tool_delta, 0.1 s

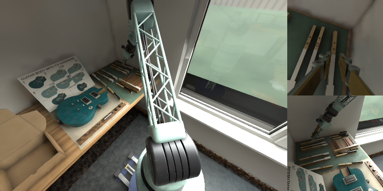R -225 652 1179, -41 79 45, 55 -19 82, 25. Base. Camera 1577, 0 72 70, 100 0 0

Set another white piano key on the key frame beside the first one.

R497502502512503508500 B500500500
